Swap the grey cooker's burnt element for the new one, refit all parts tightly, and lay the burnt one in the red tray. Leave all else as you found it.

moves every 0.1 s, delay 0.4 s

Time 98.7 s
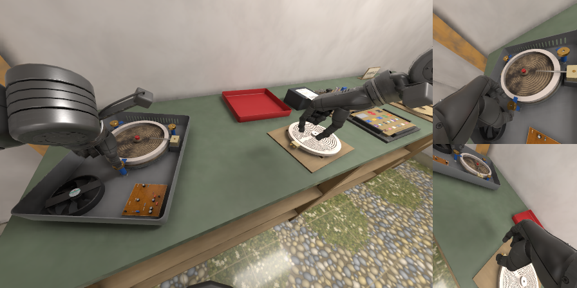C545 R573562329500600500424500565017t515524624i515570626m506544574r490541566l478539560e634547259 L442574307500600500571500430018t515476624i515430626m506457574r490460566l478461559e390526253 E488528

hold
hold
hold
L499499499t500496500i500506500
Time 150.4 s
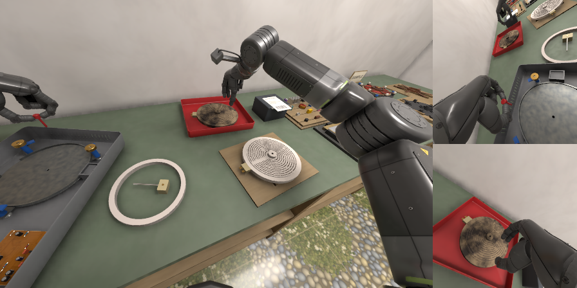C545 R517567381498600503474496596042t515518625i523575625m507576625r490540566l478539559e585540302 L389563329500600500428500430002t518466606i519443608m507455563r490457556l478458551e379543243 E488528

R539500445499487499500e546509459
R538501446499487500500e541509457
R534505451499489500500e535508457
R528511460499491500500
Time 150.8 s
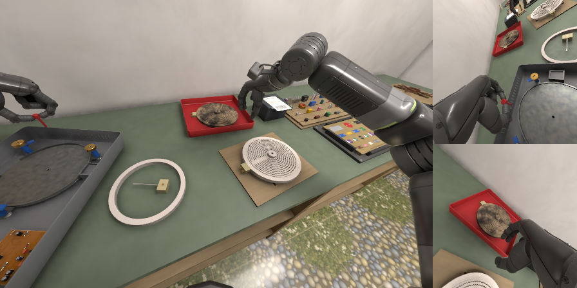C545 R534567357498600503456496590042t515518625i523575625m507576625r490540566l478539559e609543291 L389563329500600500428500430002t518466606i519443608m507455563r490457556l478458551e379543243 E488528

R516522476499494500500
R507524490
R502516497
hold
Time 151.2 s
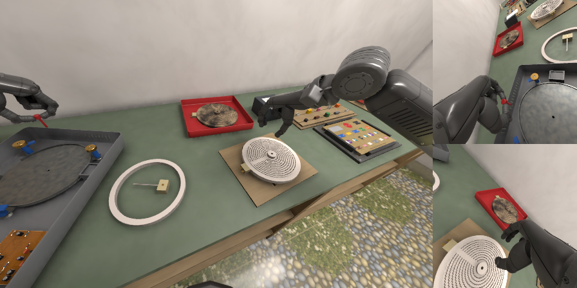C545 R549568337498600503441497581042t515518625i523575625m507576625r490540566l478539559e626547274 L389564329500600500428500430002t518466606i519443608m507455563r490457556l478458551e379543243 E488528

R500499499
hold
hold
hold
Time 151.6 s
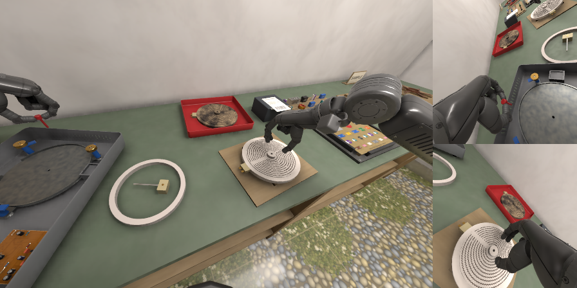C545 R554576330498600502437497578042t515518625i523575625m507576625r490540566l478539559e631550266 L389564329500600500428500430002t518466606i519443608m507455563r490457556l478458551e379543244 E488528

hold
R499499500
hold
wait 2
R500508498
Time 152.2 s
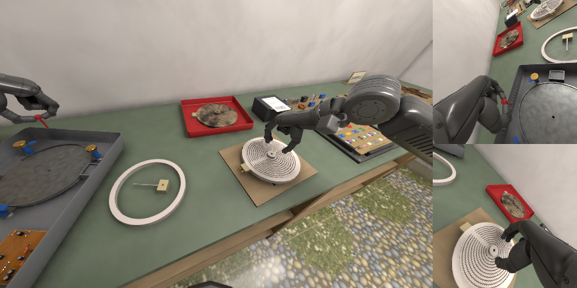C545 R554576331498600502437497578042t515518625i523575625m507576625r490540566l478539559e631550266 L389564329500600500428500430002t518466606i519443608m507455563r490457556l478458551e379543244 E488528

R500517497
R500522497
R499520498
R499514499
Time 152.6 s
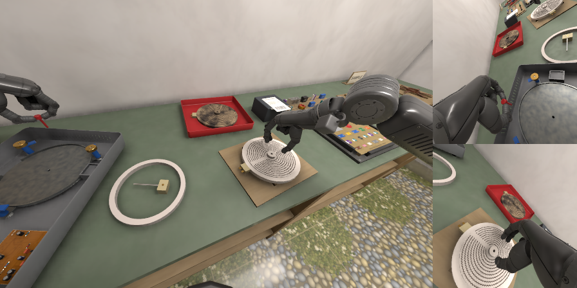C545 R553576331498600502437497578042t515518625i523575625m507576625r490540566l478539559e631550266 L389564329500600500428500430002t518466606i519443608m507455563r490457556l478458551e379543244 E488528

R500509499
R501504499
hold
hold
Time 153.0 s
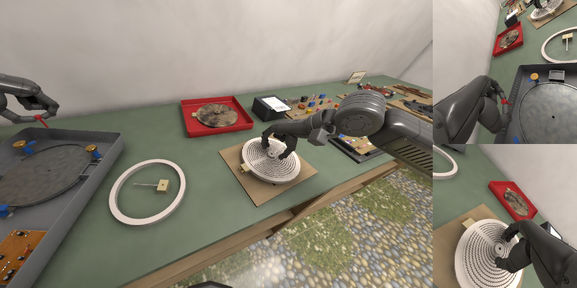C545 R553584330498600502437498578042t515518625i523575625m507576625r490540566l478539559e631552265 L389564329500600500428500430002t518466606i519443608m507455563r490457556l478458551e379543244 E488528

Rt500503500i500499500m500498500
Rt500505500i500496500m500496500
Rm500496500 Lt502495498
Rt500505500i500496501m500496501
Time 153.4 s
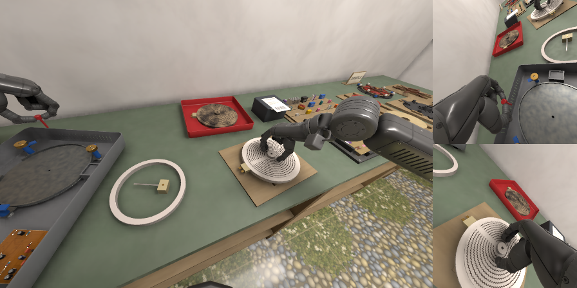C544 R553586330498600502437497578042t515518624i523575625m507576625r490540566l478539559e632552265 L389564329500600500428500430002t518466606i519443608m507455563r490457556l478458551e379543244 E488528

Rt500506500i500497501m500496501
Ri500496500m500495500
Rt500507500i500494500m500494500
Rt500508500i500494500m500494500
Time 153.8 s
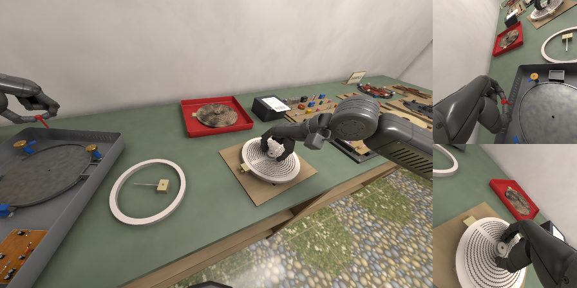C544 R553586330499600502437498578038t515519625i523572625m507572625r490540566l478539559e632552265 L389564329500600500428500430002t518466606i519443608m507455563r490457556l478458551e379543244 E488528

Rt500508499i500494500m500494500
Rt500509499i500499499m500499499
Rt500509499
hold
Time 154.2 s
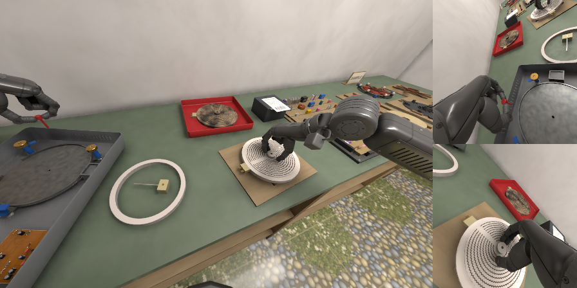C544 R553586330499600502437498578032t515520625i523567626m507566626r490540566l478539559e632552265 L389564329500600500428500430002t519466606i519443608m507455563r490457556l478458551e379543244 E488528

Rt500507500
Rt501504499i500498500m500497499
Rt501510497i499494499m499494498r500500498l500501498
Rt502517495i499491498m499491497r500500497l501500497
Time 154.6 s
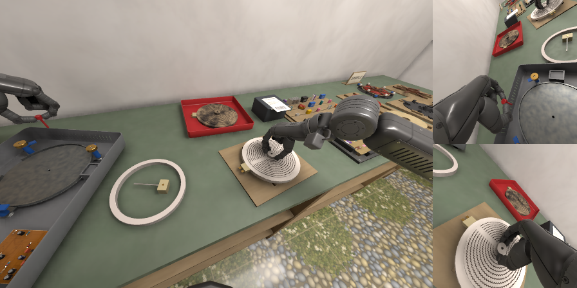C544 R553586330499600502437498578024t515526625i524565625m507564625r490540566l478539559e632552265 L389564329500600500428500430002t519466606i519443608m507455563r490457556l478458551e379543244 E488528

R500502499t502518495l501501497
R501498499t502518495i499491497m500492497r500500497l501501498
R501493499r500500497l501501498
R500482499t502515496i499492498m500493498l500500498
R500470499501500500500t501513496i499494498m500495498r500500497l500500498
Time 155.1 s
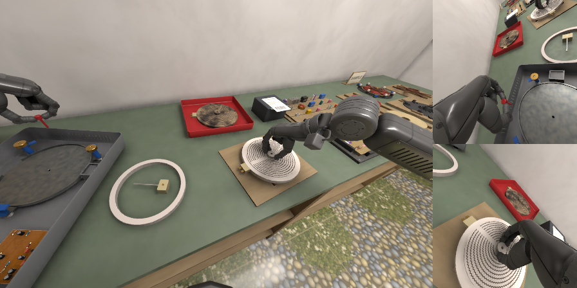C544 R553586330498600502437498578020t515529624i524564625m506562625r490540563l479539557e632552265 L389564329500600500428500430002t519466606i519443608m507455563r490457556l478458551e379543244 E488528

R500462499t502515496i499493498m500494498l500500498
R500459499t502517495i498491497m500493497r500501497l500501498
R499458499m500492497l500501498e493487511 Lt499495498
R499463499r500501498
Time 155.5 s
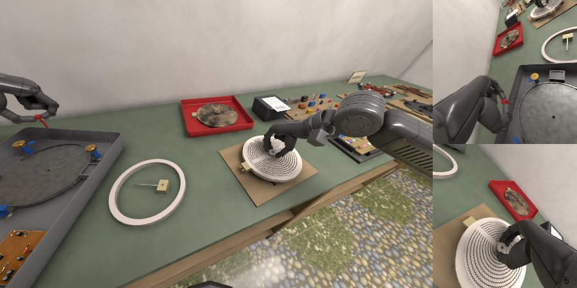C545 R553582330498600502437498578019t515529624i524564625m506562625r490540560l479540554e631552265 L389564329500600500428500430002t519466606i519443608m507455563r490457556l478458551e379543243 E488528

R500476499r500501499l500501499
hold
hold
R500499499r499501499
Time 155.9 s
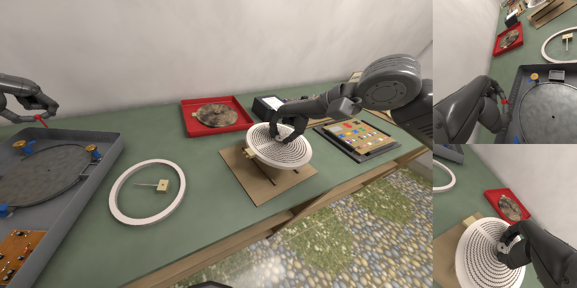C545 R553568330498600502437497578019t515529624i523564625m507563625r490541557l478541552e630548268 L389564329500600500428500430002t519466606i519443608m507455563r490457556l478458551e379543243 E488528

hold
B499503500
B496512500
B491525500
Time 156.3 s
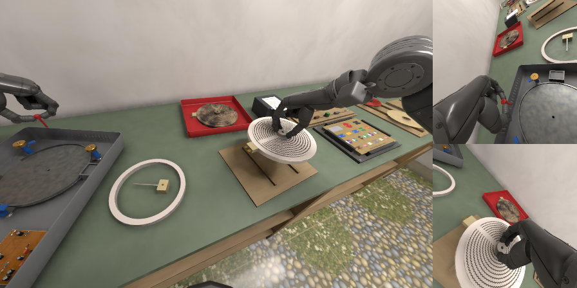C545 R553562330499600502437497578019t515529624i523564625m507562625r490542556l478542551e629546269 L389564329500600500428500430002t518466606i519443608m507455563r490457556l478458551e379543243 E488528

B487538500
B483549501
B481556501
B479561500
B479561500
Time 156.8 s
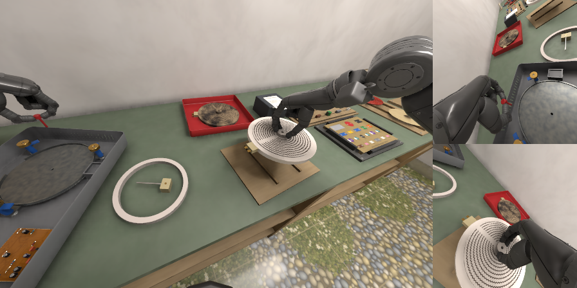C545 R553563330498600502437497578019t515529624i523564625m507562625r490543556l478542551e626546268 L389563329499600500428499430002t518466606i519443608m507455563r490457556l478458551e376543241 E488528

B480560500
B482554500
B484546500
B488535500
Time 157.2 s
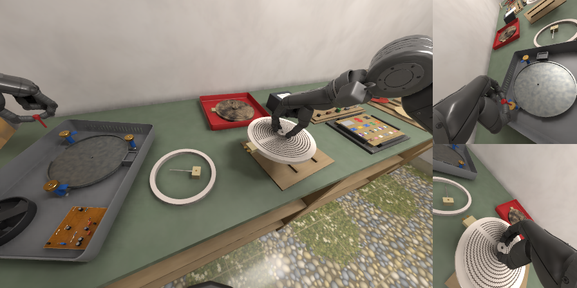C545 R553562330499600502437497578019t515529624i523564625m507562625r490543556l478542551e625546268 L389564329500600500428500430002t518466606i519443608m507455563r490457556l478458551e376543241 E488528

B492522500
B497509500
hold
hold
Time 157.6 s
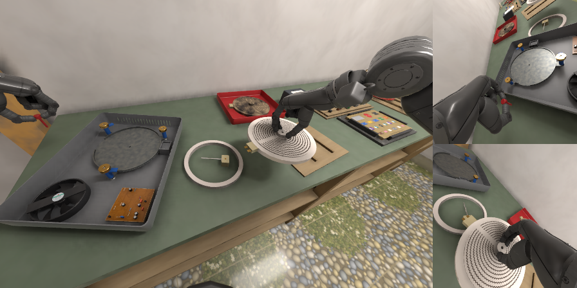C544 R553562330499600502437498578019t515529624i523564625m507562625r490543556l478542551e629546270 L389564329500600500428500430002t518466606i519443608m507455563r490457556l478458551e380543244 E488528

hold
hold
hold
hold
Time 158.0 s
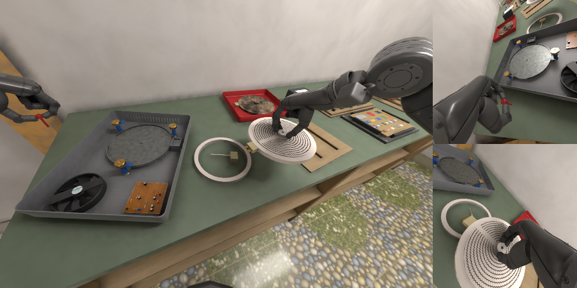C544 R553563330499600502437497578019t515529624i523564625m507562625r490543556l478542551e629546270 L390564329500600500428500430002t518466606i519443608m507455563r490457556l478458551e380543244 E488528

Rt501517495
hold
Lt502495498i500504499
hold
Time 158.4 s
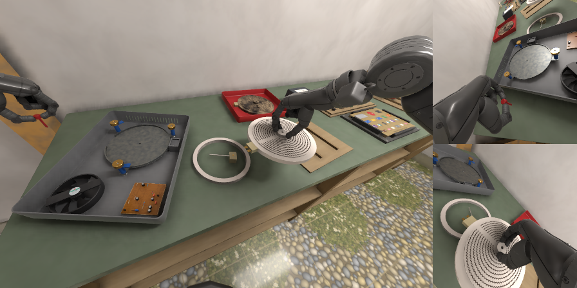C545 R553562330499600502437497578019t515529624i523564625m507562625r490543556l478542551e629546270 L389564329500600500428500430002t518466606i519443608m507455563r490457556l478458551e379543243 E488528

R490498500500501500500
R471498501500504500500
R451499502500506500500
R438499503500508500500
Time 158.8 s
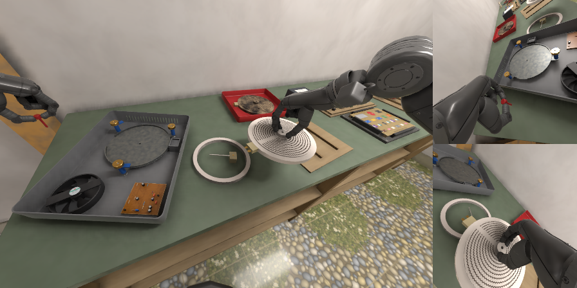C545 R553562330499600502437497578019t514529624i523564625m507562625r490543556l478542551e629546269 L389564329500600500428500430002t518466606i519442608m507455563r490457556l478458551e379543243 E488528

R432499504500508500500e453485546
R432498504501509500500e447483543
R432498503501509500500e443484539
R432499503501509500500e438486535
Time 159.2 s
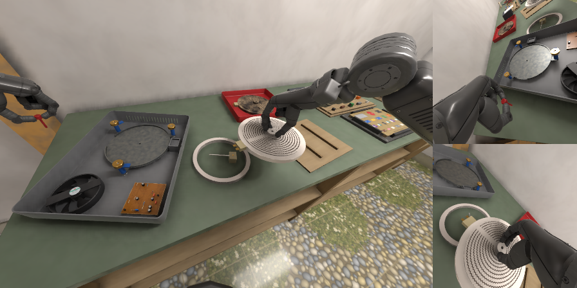C545 R543563331499600502441498581019t514529624i523564625m507562625r490543556l478542551e623544277 L389564329500600500428500430002t519466606i518442609m507455563r490457556l478458551e379543243 E488528

R433499504500509500500e435487529
R432499504500509501500e432487523
R433498503501508501500
R433500503501508500500
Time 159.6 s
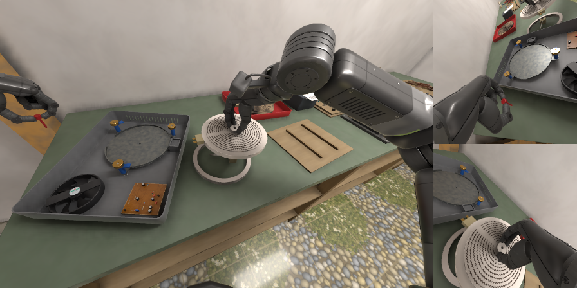C545 R515563332499600502451498587019t514529624i523564625m507562625r490543556l478542551e602538294 L389564329500600500428500430002t519466606i518442609m507455563r490457556l478458551e379543243 E488528

R433499504501509500500
R433499504500509501500e425494498
R434498504500509501500e426493490
R436499504501508501500e428489482 Lt500496498i501505497
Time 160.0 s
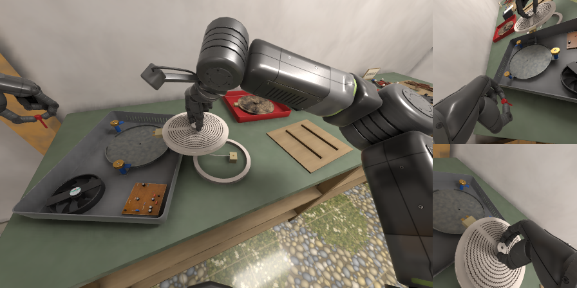C545 R488563334500600502462498592019t514529624i523564625m507563625r490543556l478542551e575533304 L389564329500600500428500430002t519466606i518442609m507455563r490457556l478458551e379543243 E488528

R446503503501507501500e438491479
R464512502501505501500
R482520502
R495525501
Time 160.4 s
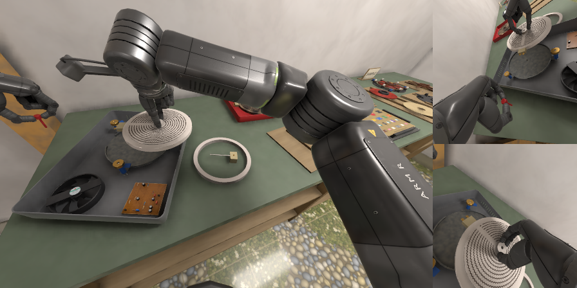C545 R460563336500600502474498597019t514529624i523564625m507563625r490543556l478542551e545530303 L389564329500600500428500430002t519466606i518442609m507455563r490457556l478458551e379543243 E488528

R501527500
R502527499
R501521499
R501510499
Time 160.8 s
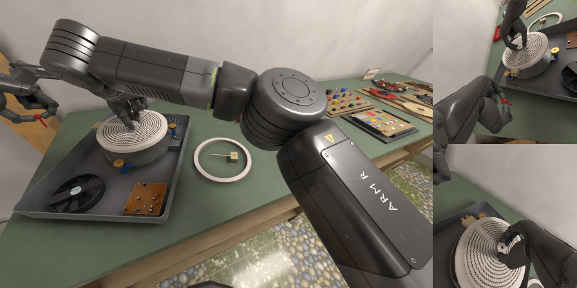C545 R443568337500600503481498598019t514529624i523564625m507562625r490543556l478542551e527529297 L390564329500600500428500430002t518466606i518442608m507455563r490457556l478458551e380543243 E488528

hold
hold
hold
hold
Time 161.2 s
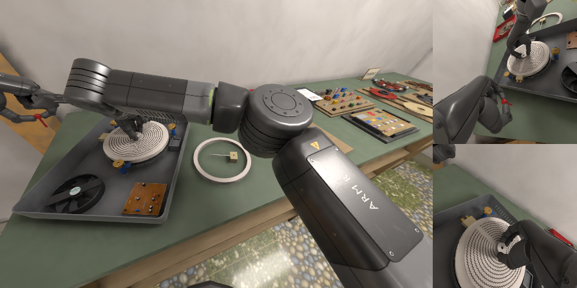C545 R443579337500600503481497598019t514529624i523564625m507563625r490543556l478542551e527535299 L390564329500600500428500430002t518466606i518442608m507455563r490457556l478458551e380543243 E488528

hold
R502497499
R503497499m499491496
hold
hold
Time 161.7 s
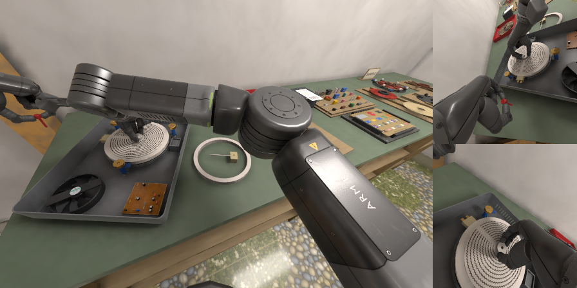C545 R443580337500600503481497598019t514529624i523564625m507562625r490543556l478542551e528536299 L390564329500600500428500430002t518466606i518442608m507455563r490457556l478458551e380543243 E488528

hold
R501499499500501500500
R500500499500502499500
hold
